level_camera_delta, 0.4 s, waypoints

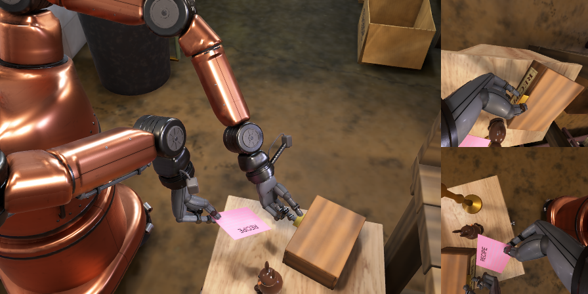R -18 681 445, 79 61 1, -59 76 -27, 0, tips 13 31 105, 14 41 105, 5 38 53, -9 36 47. L 168 775 514, 69 22 -68, 17 -97 -15, 11, tips 12 -22 105, 13 -56 105, 5 -36 63, -9 -34 55. Camera 1394, 0 73 68, 100 0 0

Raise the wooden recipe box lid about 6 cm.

R500500500t502510497i500498499m500500500r500499500 L500501500500500500492t500494500i500504500m500500500r500500500
